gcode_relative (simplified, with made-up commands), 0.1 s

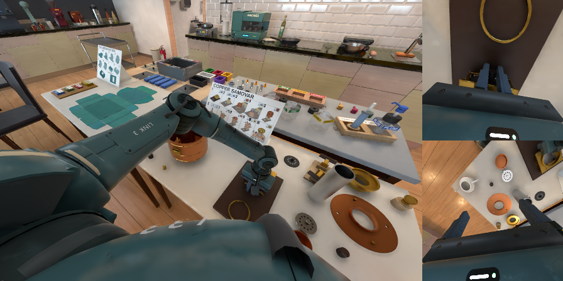R 329 -331 407, 0 0 -100, 64 76 0, 110. L 424 -26 37, -6 1 -100, 28 96 0, 17. Base. Head 22 45. Camera 105 30 604, 66 26 -70, 37 -93 0

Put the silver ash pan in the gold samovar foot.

T2 G91 G1 X0.1 Y-0.1 Z-0.6 A0.2 B-0.1 C0.0 S30.0
